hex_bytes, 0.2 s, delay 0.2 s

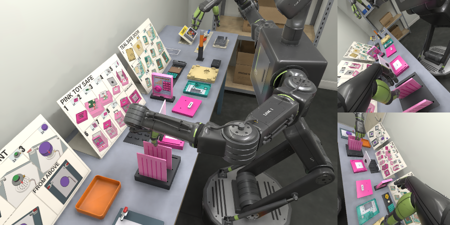R 177 497 1234, -1 100 0, -94 -1 -33, 96, tips 15 -12 123, 21 106 124, 4 106 125, -13 107 122, -28 104 102. L -48 700 685, 0 100 0, -32 0 -95, 15, tips 15 -32 124, 24 -62 125, 6 -62 125, -10 -40 66, -21 -39 59. Base. Camera 880, 0 64 77, 100 1 0

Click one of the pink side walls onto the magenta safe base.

8008008008008008000008008008008008008008008008008008008008008008007FF7FD819800800800D64800800800800800800800800800800800800800800800800800800
